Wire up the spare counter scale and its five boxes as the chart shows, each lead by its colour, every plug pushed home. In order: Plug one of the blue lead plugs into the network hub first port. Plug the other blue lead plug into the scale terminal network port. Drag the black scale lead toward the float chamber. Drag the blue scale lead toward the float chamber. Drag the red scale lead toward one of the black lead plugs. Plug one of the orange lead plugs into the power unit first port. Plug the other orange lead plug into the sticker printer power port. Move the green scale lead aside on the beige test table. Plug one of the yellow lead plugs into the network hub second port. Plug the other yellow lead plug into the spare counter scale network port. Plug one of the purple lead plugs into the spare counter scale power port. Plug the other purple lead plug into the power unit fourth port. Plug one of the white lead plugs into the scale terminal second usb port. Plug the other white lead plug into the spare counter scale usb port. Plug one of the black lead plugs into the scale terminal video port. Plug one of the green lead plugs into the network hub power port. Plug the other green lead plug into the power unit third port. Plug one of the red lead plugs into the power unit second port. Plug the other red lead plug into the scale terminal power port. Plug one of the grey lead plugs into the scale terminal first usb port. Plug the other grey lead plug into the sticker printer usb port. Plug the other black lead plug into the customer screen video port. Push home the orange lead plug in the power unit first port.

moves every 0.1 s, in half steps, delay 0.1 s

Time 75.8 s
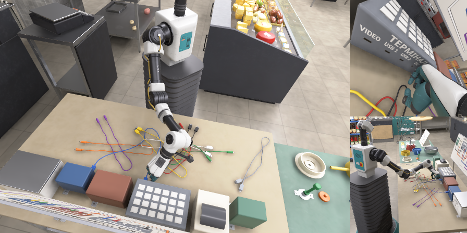C549 R494723348482598511448500415004t518534607i518561608m506543574r490540566l479539560e491684441

hold
R500496502
hold
Rt499505500i500495500
hold
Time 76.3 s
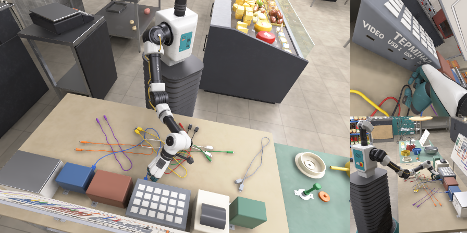C549 R495725348482598511448500415003t518534607i518561608m506543574r490540566l479539560e491684441

Rt500504500i501495500
Ri501495500
Ri501495500
Rt500501500i500496500
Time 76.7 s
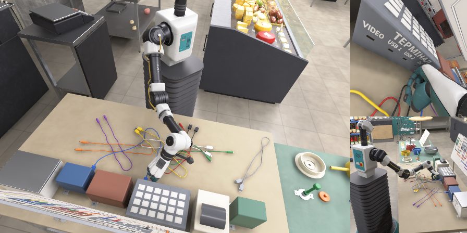C549 R495725348482598511448500415000t517539607i519553608m506543574r490540566l479539560e491684441

Rt500500499i500497499l500500499
Rt501503498i501495497m500500498r500500498l500500498
Rt501506497i501493496m500500497r500500497l500500497
Rt501506497m500500497r500500497l501500497
Rt500502499i500498499m500500497r500500497
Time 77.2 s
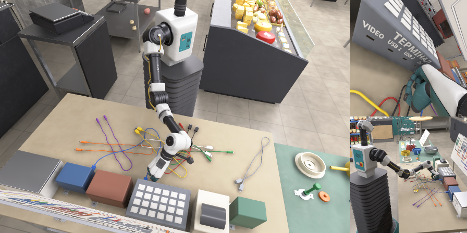C549 R495725348482598511448500415000t518539606i519550607m506543572r490540563l479539557e491684441

R500492502m500500497r500500497l501500498
R498480500t500501499i500499499m500500497l500500498
R497466495498500502500r500501498l500501499
R493448493496500501500m500501499
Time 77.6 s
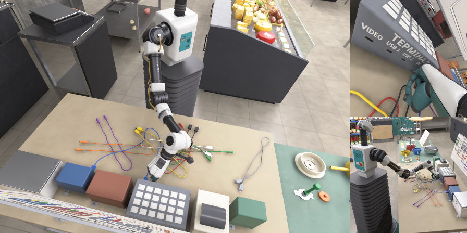C549 R494723348482598511448500415000t518539606i519550607m506543568r490540561l479540555e491684441

R491434493493500503500
R489428494493500505500r499501500
R488428496491500505500
R486428496489500507500
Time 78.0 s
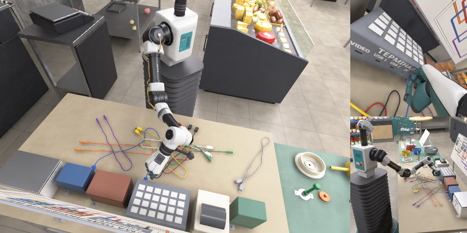C549 R492710346480598506448495415000t517539606i519551607m506544568r490541560l479540555e490682439

R483430492489500509500
R476436481487500508500
R472440470485500508500
R469452463485500508500
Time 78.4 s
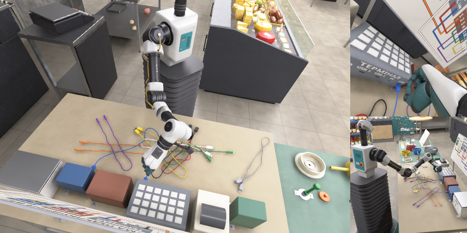C549 R487696341474596496448483416000t517539606i519551607m506544568r490541560l479540555e488679436

R468456457484500510500
R468460453484500510500
R470460453487500508500i500499499
R470456453485500508500
